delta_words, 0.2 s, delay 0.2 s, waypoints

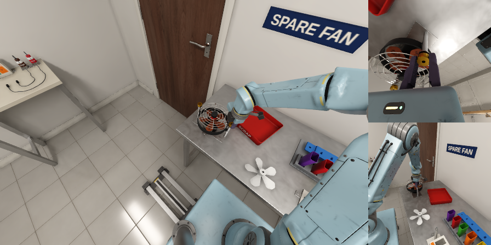R 232 528 340, 0 100 -1, 16 0 -99, 23. Camera 660, 0 83 56, 100 0 0

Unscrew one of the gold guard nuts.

R right 8 away 6 ccw 50 tipleft 1 close 23
